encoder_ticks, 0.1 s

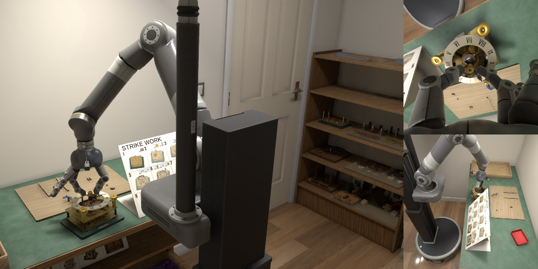R joints 8 33 38 119 -45 45 -23, 484 191 139, 0 0 -100, 44 90 0, 26, tips 0 -26 175, 30 123 157, 0 23 178, -30 120 161. Torso joints 850. Base. Camera -746 699 842, 71 -61 -35, -65 -76 3
2144,2426,2485,3402,1537,2556,1787,26,0,-26,175,30,123,157,0,23,178,-30,120,161,850,0,0,2048

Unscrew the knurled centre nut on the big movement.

2089,2406,2418,3402,1602,2536,2046,26,0,-26,175,30,125,157,0,23,178,-30,124,157,850,0,0,2048
